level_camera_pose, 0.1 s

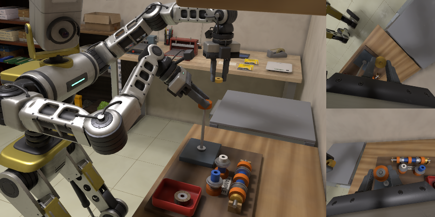R 134 349 834, 79 61 -8, -10 0 -99, 40. L 197 320 971, 0 100 0, 99 0 14, 29. Base. Camera 554, 1 41 91, 100 -2 0
R534587458579561492490500401040 L549580493500600500599500514029 B500500500

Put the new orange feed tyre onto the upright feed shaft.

R533591459577563492490500401030 L549580493500600500599500514000
